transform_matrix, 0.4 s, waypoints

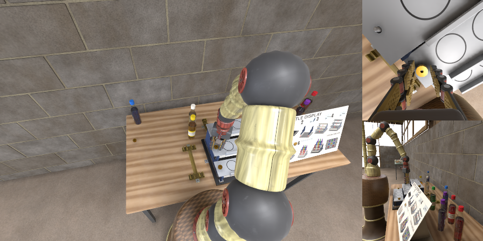R 352 -258 910, 0 0 -100, -78 -63 0, 33. Base. Camera 41 151 1714, 55 -32 -77, -50 -87 0
matrix: 0.627 -0.779 0.004 0.352 -0.779 -0.627 -0.002 -0.258 0.004 -0.002 -1.000 0.910; gripper: 0.033
base: 0.000 0.000 0.000

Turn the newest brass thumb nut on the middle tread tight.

matrix: 0.996 0.087 -0.002 0.352 0.087 -0.996 -0.006 -0.258 -0.002 0.006 -1.000 0.910
